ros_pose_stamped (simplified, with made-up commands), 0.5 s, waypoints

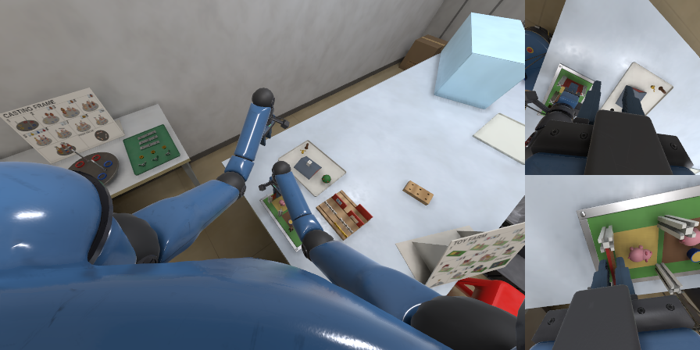R 506 31 65, 0 0 -100, -68 -73 0, 14. L 653 130 294, 12 -2 -99, 94 -33 12, 36. Base. Camera 97 16 893, 51 12 -85, 23 -97 0
right_pose: {position: {x: 0.5057, y: 0.0306, z: 0.0653}, orientation: {x: -0.931, y: 0.365, z: -0.001, w: 0.001}}
right_gripper: {position: 0.0140}
left_pose: {position: {x: 0.6531, y: 0.1304, z: 0.2937}, orientation: {x: 0.814, y: 0.578, z: 0.043, w: 0.043}}
left_gripper: {position: 0.0364}
base: {forward: 0.0000, left: 0.0000, turn_left: 0.000}

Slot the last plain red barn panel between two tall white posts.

right_pose: {position: {x: 0.5065, y: 0.0177, z: 0.1210}, orientation: {x: -0.930, y: 0.369, z: 0.001, w: -0.001}}
right_gripper: {position: 0.0200}
left_pose: {position: {x: 0.6531, y: 0.1302, z: 0.2937}, orientation: {x: 0.814, y: 0.578, z: 0.043, w: 0.042}}
base: {forward: 0.0001, left: 0.0001, turn_left: -0.001}
